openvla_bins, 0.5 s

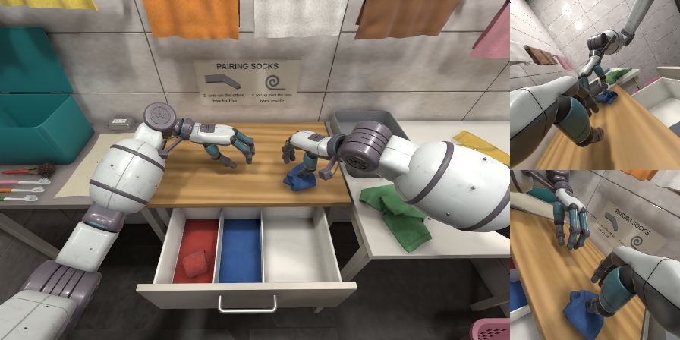R 124 -15 707, -13 51 85, -54 -76 37, 38, tips 21 27 154, 30 86 155, 6 86 155. L -47 -29 713, 50 58 64, -86 34 37, 36, tips 21 -30 153, 30 -86 154, 6 -86 154. Base. Head 0 48. Camera 1409, 0 -67 -74

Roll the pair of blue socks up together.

126 125 128 143 121 135 117 128 124 127 128 132 128 128 132 128 128 128 128 128 128 128 77 128 128 128 128 128 128 128 128 128 128 128 128 128 128
